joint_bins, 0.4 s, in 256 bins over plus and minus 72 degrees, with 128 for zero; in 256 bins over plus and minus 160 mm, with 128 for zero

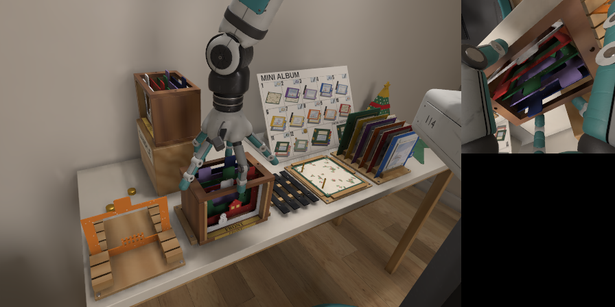R joints 14 36 117 0 27 39, 504 -107 141, -1 0 -100, 61 -79 -1, 122, tips 0 -73 146, 111 -36 131, 36 56 147, -37 56 146, -111 -36 131. Torso joints 785. Camera 422 385 486, 12 -85 -52, -98 -17 5

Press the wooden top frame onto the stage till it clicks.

128 130 127 128 127 128 167 128 131 127 122 130 132 131 125 127 126 125 128 134 130 132 128
